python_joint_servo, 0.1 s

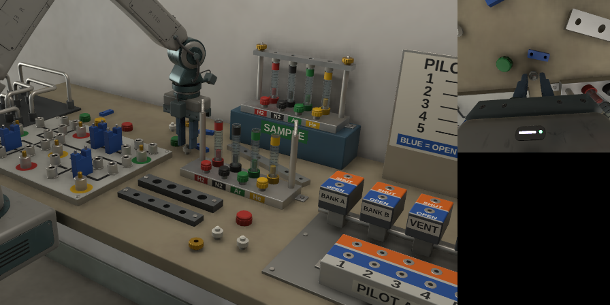R joints 5 36 -13 100 11 45 -23, 567 -132 882, 0 0 -100, 0 -100 0, 24. Torso joints 490. Base. Camera -357 -849 1369, 77 49 -40, 55 -83 3
arm.servo_j([0.092, 0.628, -0.220, 1.749, 0.183, 0.781, -0.401])
arm.gripper.move(0.024)
torso.move(0.490)
base.move(0.000, 0.000, 0.000)

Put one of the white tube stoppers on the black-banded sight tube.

arm.gripper.move(0.000)
